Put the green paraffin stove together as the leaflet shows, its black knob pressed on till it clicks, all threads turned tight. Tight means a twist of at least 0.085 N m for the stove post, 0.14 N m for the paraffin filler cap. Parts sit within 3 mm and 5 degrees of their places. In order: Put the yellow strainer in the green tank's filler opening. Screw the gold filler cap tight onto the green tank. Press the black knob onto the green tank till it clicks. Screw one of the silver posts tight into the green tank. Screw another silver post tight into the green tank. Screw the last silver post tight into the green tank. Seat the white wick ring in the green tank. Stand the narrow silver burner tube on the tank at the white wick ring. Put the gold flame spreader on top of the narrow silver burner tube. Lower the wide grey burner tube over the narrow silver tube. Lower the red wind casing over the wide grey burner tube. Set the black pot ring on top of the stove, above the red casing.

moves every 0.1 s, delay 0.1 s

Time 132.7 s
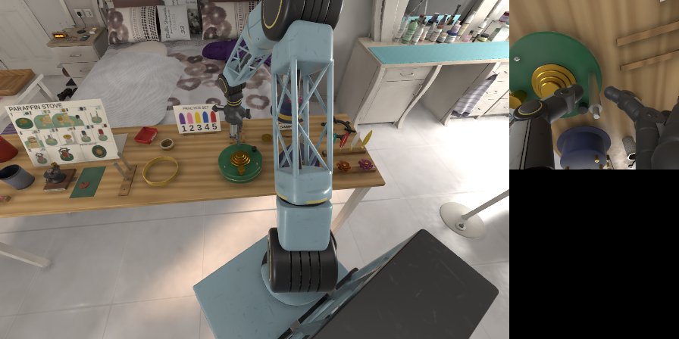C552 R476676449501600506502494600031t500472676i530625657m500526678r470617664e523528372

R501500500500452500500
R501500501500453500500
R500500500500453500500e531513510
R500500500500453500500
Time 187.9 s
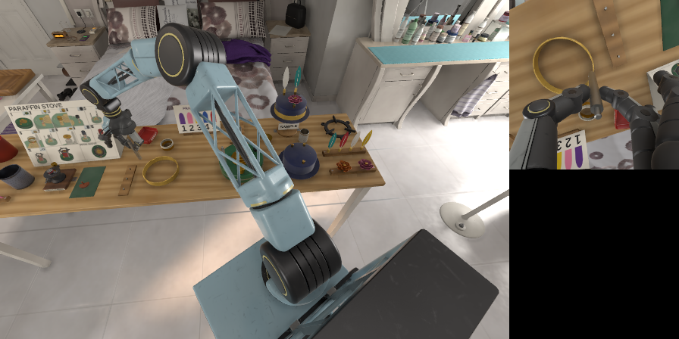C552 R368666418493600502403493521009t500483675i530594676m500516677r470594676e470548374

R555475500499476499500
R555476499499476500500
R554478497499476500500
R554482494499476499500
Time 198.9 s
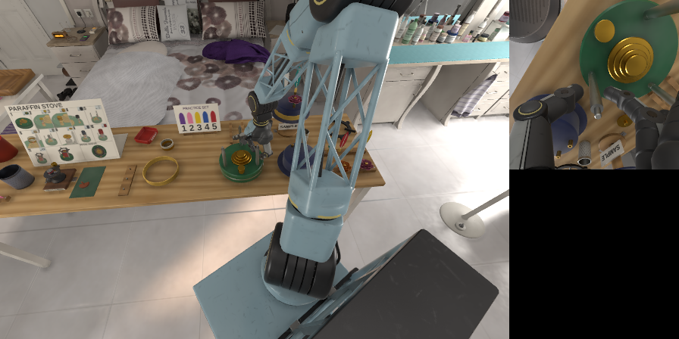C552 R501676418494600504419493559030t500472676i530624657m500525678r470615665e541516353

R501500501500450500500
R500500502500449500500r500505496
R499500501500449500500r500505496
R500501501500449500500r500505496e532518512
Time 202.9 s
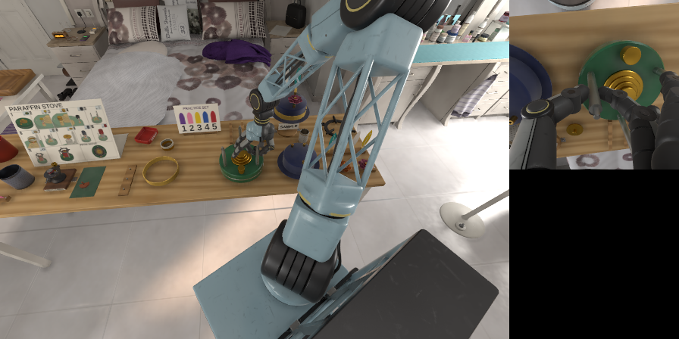C552 R501676419493600501402492519009t500482675i530603673m500514677r470597675e548518355

R501500499500549500500i500499500r500497501
R501500500499548500500i500498501
R500500499500548500500t500519492i500496502
R501500499500548500500e472493494
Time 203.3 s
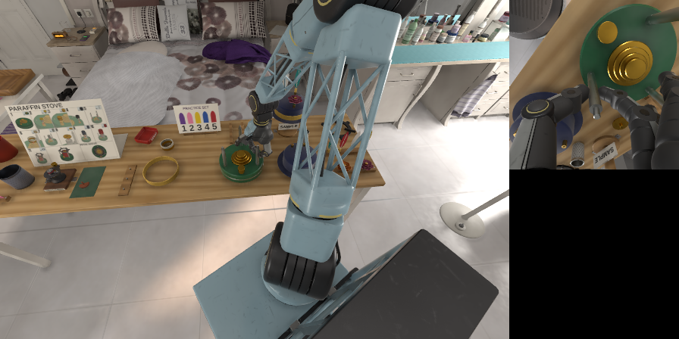C552 R501676419495600506439492579009t500482675i530600675m500514677r470594676e535514352

R501500499500547500500
R501500500500547500500
R500500500500547499500
R500500500500546499500
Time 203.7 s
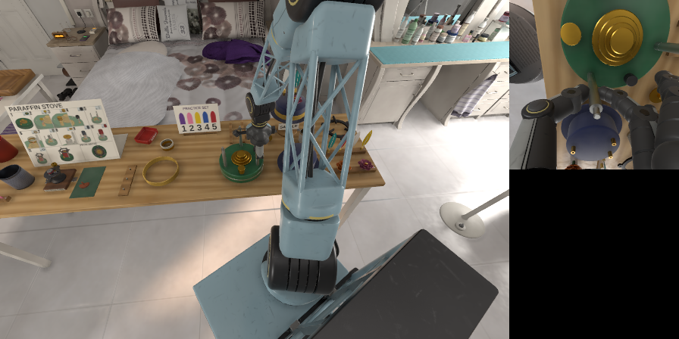C552 R501676419499600508503492600009t500482675i530596676m500514677r470594676e523512350

R500500500500546500500
R500500499500547500500e477501498
R500501499500548500500
R500501500500549500500
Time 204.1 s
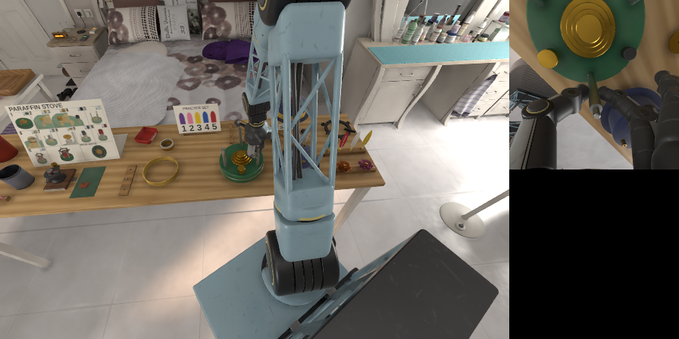C552 R501676419504600506565492576009t500482675i530596676m500514677r470594676e513512349

R500501499499550500500
R500501500499550500500
R500501500500551499500
R500501499500553499500
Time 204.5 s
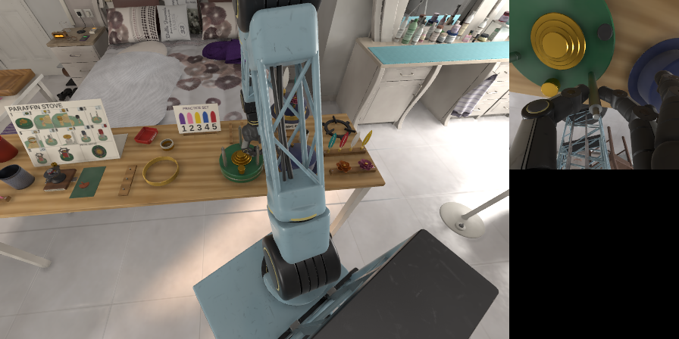C552 R501676419507600501599493513009t500482675i530596676m500514677r470594676e502514349

R500501499500554500500e481506502
R500501500500555500500
R500501500500555500500
R500501500500555500500
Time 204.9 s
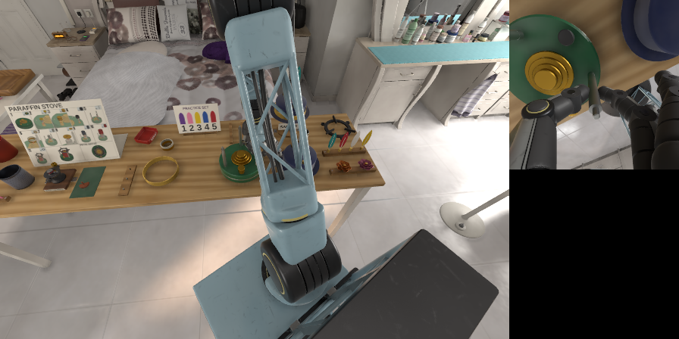C552 R501676419506600496578493438009t500482675i530596676m500514677r470594676e494516349

R501501500500556500500e484506503
R500501500499554500500
R500501500499535500500
R500501499500513500500
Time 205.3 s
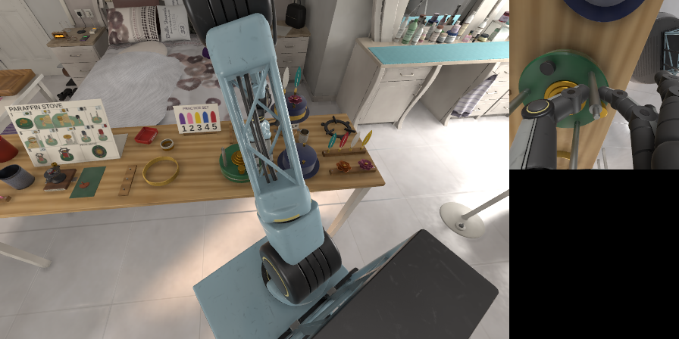C552 R501676419502600492520492402009t500482675i530596676m500514677r470594676e488519350

R500501499
hold
Rt500515494i500499500m500478490
Rt500505498m500492497
R500500499t500499500i500501500m500500501
Ri500501500m500501500
R500500500t500499500
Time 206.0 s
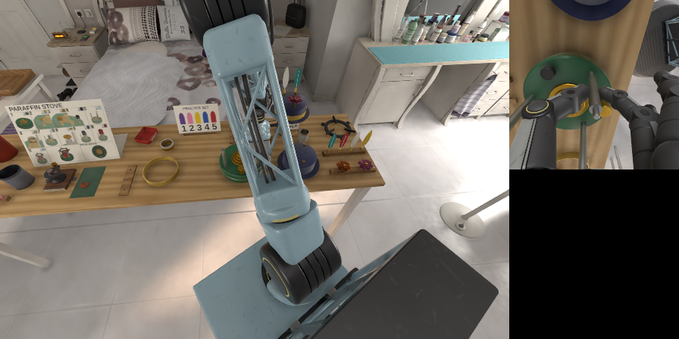C552 R501676418502600493519493402013t500480675i530597676m500516678r470594676e488518350

R500500500m500501499
R500499500500496500500t500498500m500502500
R500499499500477500500t500493500i500509495m500508500r500510495
R500500500500456500500t500491500i500516491m500508500r500519489
R500500500500445500500t500493500i500520487m500507500r500520489
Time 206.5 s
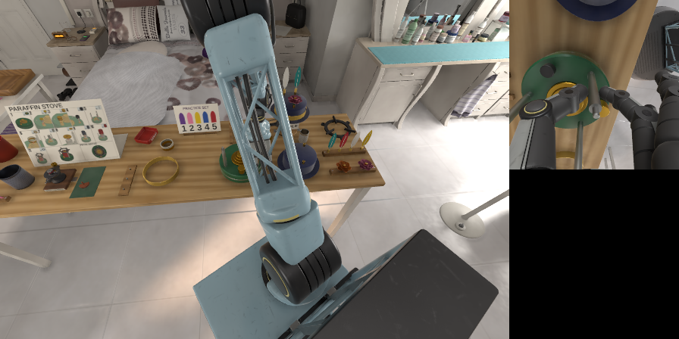C552 R501676418503600493539492408021t500476676i530600674m500520678r470599674e490518349

R500500500500443500500t500498500i500518487r500519487e520494498
R500499500500444500500r500512491
R500499500500445500500i500508493r500509493
R500500500501446500500i500505496
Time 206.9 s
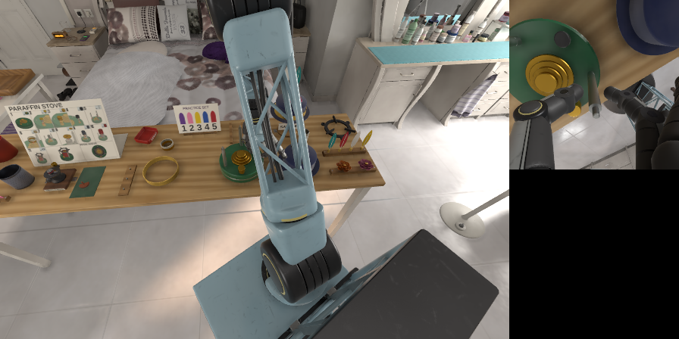C552 R501675419507600498594492466030t500472676i530620661m500525678r470620661e498515349

R500500499500448500500
R500500499500449500500r500501499
R500500500500450500500e525495500
R500500499500450500500
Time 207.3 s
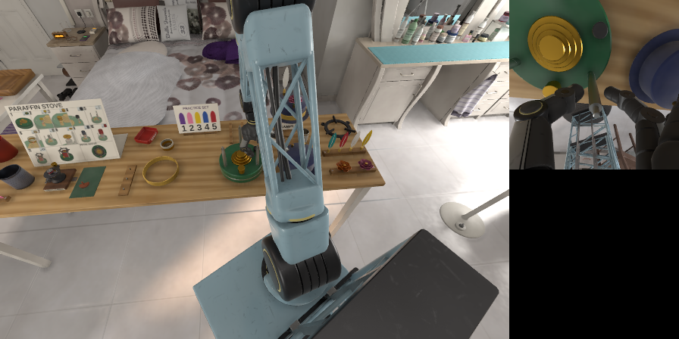C552 R501676418507600503591492540030t500472676i530625657m500526678r470624657e507513348

R501499500500451501500
R500500500500452501500
R501500500500453500500
R501500499500453500500
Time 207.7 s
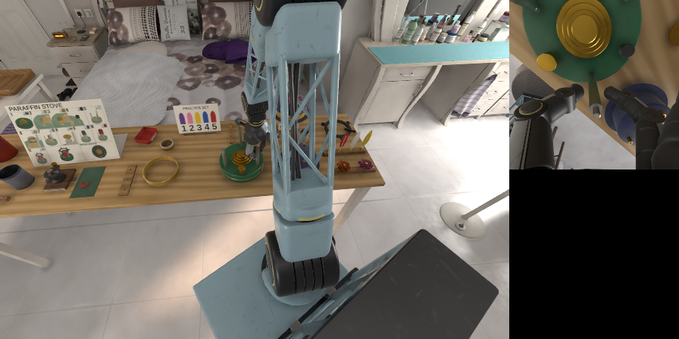C552 R501676419503600507543492590030t500472676i530624657m500526678r470625657e517512349

R500500500500453500500
R501500500500453501500
R500500500500453501500
R501500500500453500500e534505506
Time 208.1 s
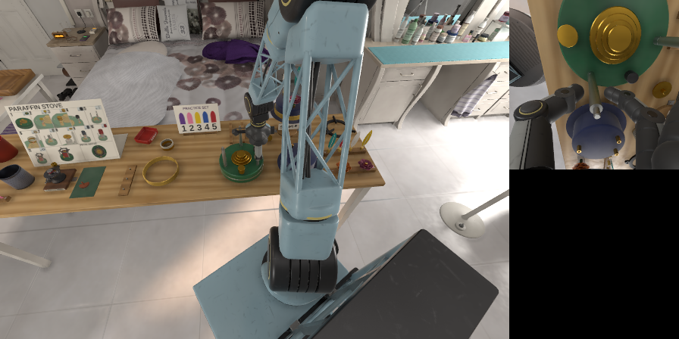C552 R501676418498600507476492597030t500472676i530624657m500526678r470625657e528513350

R500500501500452500500
R501500501500452500500
R500500500499452500500
R500500500499451500500
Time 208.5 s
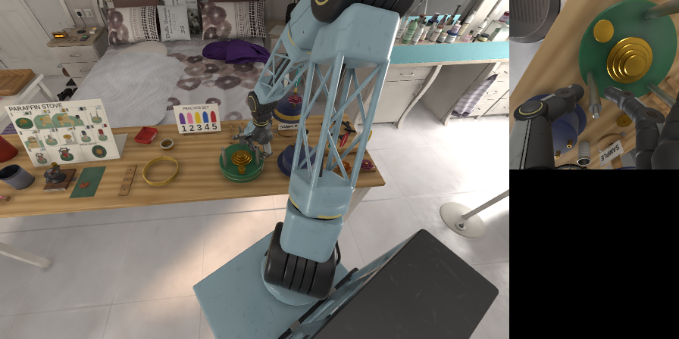C552 R501676419494600505419493558030t500472676i530624657m500526678r470625657e541516353

R500500501500450501500
R501500501500449501500
R500500500500449500500
R499501500500449500500
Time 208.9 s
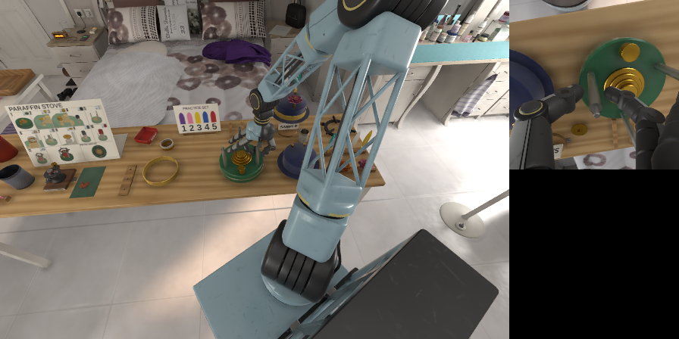C552 R501675419493600499401493489030t500472676i530624657m500526678r470625657e554521358

R499501500500448500500e530519512
R500500500500447500500
R500500500500447500500
R499500500500447500500
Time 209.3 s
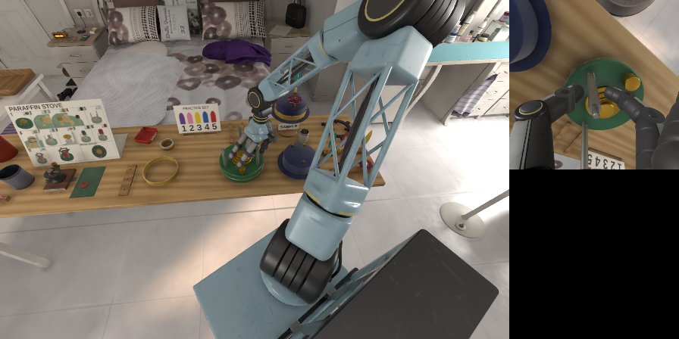C552 R501676419495600494436493424030t500472676i530624657m500526678r470625657e565529362

R499501500500446500500
R500500500500446500500e521521512
R500500500500448500500
R500500500500455500500
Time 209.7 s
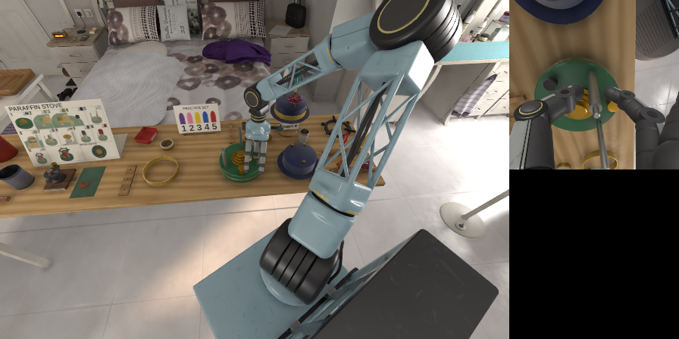C552 R501676419500600492499492400030t500472676i530624657m500526678r470625657e572535366

R499500500500473500500
hold
hold
hold
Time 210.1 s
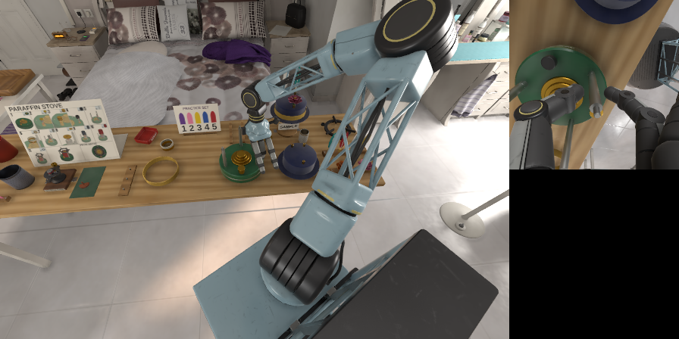C552 R501676419503600493540492409030t500472676i530624657m500526678r470625657e576540368

Rt500502500m500499500
R500501499t500504500m500496500
Rt500504500
Rt500504500m500496500
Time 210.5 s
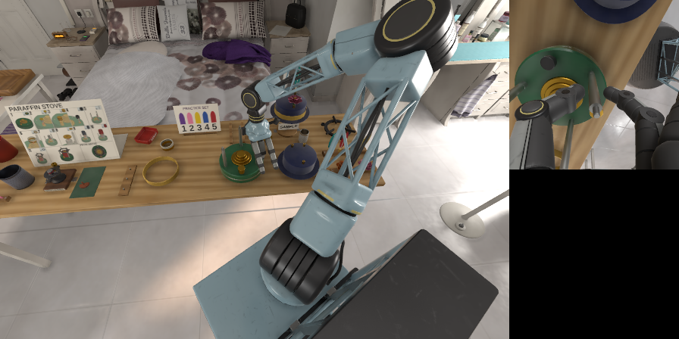C552 R501676419503600493540492409025t500475676i530624657m500523678r470625657e576540368

Rt500504500m500496500
Rt500504500m500496500
Rt500504500m500496500
Rt500504500m500496500
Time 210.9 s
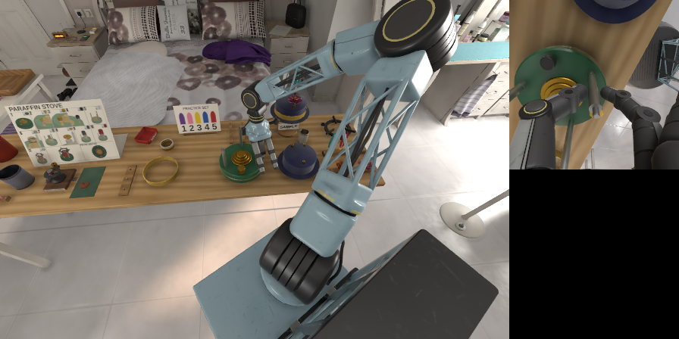C552 R501676419503600493540492409016t500479676i530624657m500519678r470625657e576540368

Rt500499500m500496500
Rm500496500
Rt500501500m500499500
Rt500511497i500498502m500488495r500496504
Rt500518493i500494505m500477489r500493506
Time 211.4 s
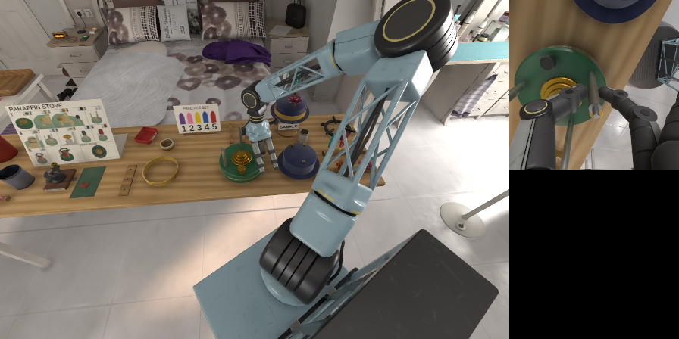C552 R501676419503600493540492409012t500480676i530624658m500515678r470624657e576540368

Rt500521491i500491507m500471485r500493506
Ri500492507r500492506
Ri500492506m500471485r500492506
Ri500492506r500492506
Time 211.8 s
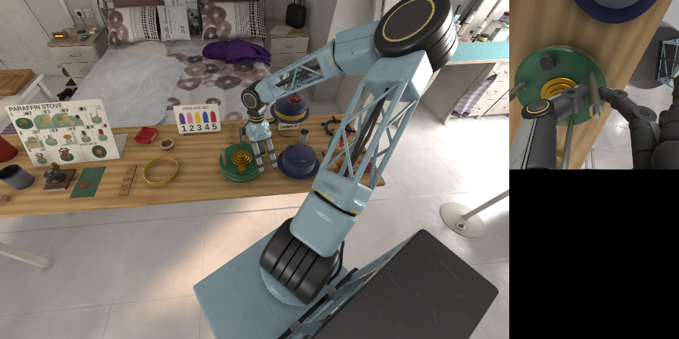C552 R501676419503600493540492409009t500482675i530615665m500514677r470615665e576540368

Ri500492505r500492505
Ri500492505r500492505
Ri500494504r500492505
Ri500493504r500492505
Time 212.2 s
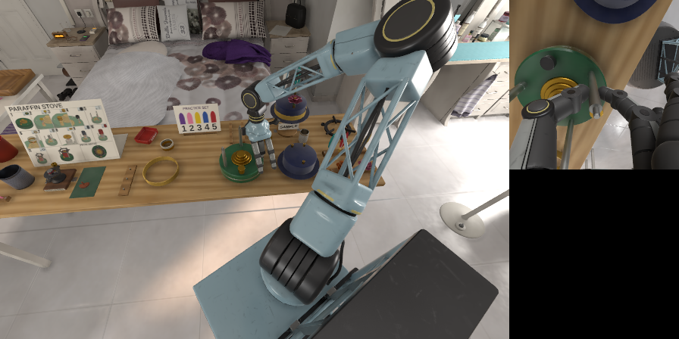C552 R501676419503600493540492409009t500482675i530606671m500514677r470605671e576540368

hold
R501499499500503500500i500498501r500497502
R501499499500511500500i500498501
R501499500500523500500e494493496
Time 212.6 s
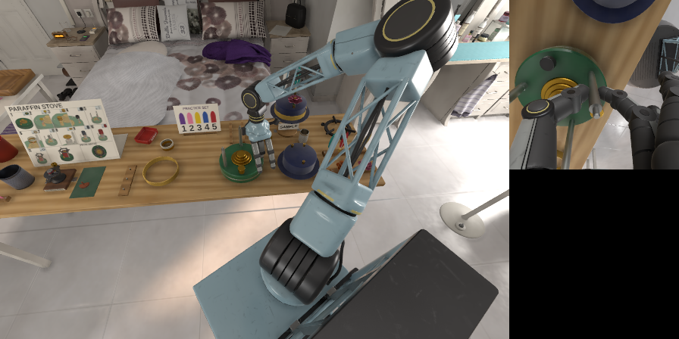C552 R501676418503600493534492406009t500482675i530601674m500514677r470600675e575539368

R500499500500538500500t500520491i500498501r500501499
R500500500500549500500
R501499500500554499500e482481489
R501499499499554500500i500498501r500498501
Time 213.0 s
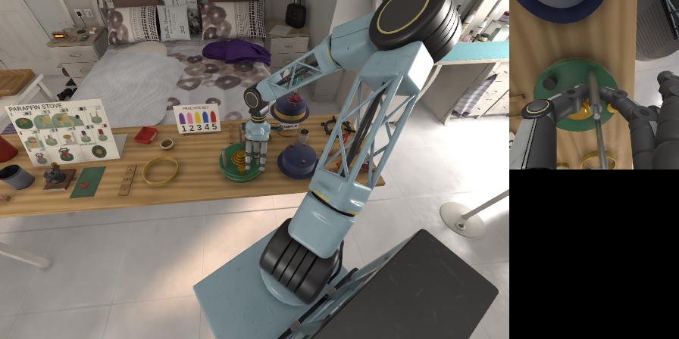C552 R501676419498600493471493405009t500482675i530600675m500514677r470601674e569533365

R501500499500553500500
R501500499500553500500
R500500499500554500500
R501500499500554500500
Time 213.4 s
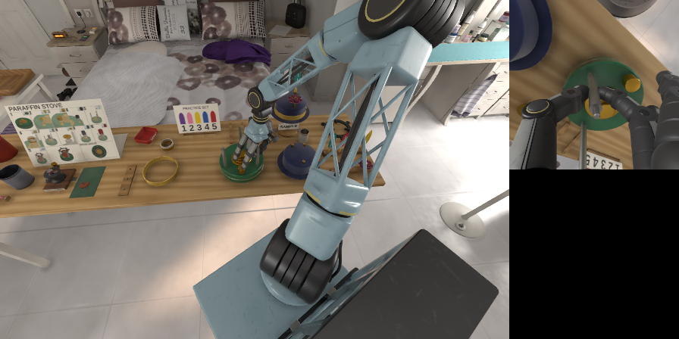C552 R501676419494600496413492452009t500482675i530598675m500514677r470599675e559525360

R501500499500553500500
R500500499500552500500
R500500499500551500500e472487491
R500500499499550500500
